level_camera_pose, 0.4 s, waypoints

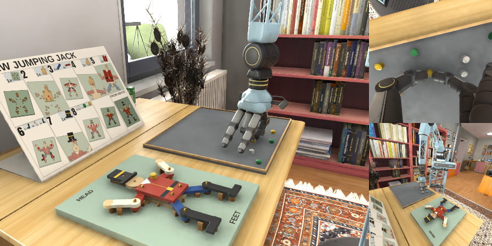R 227 401 909, -2 100 -2, -68 -3 -73, 7, tips 0 -18 159, 30 124 157, 0 13 161, -30 124 157. Base. Camera 421, 0 35 94, 100 1 0
R557600477498600498432497427007t500500500i500500500m500500500r500500500 B500500500

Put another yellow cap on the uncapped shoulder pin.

R557600477498600498432497427005t500500499i500493506m500498498r500495504
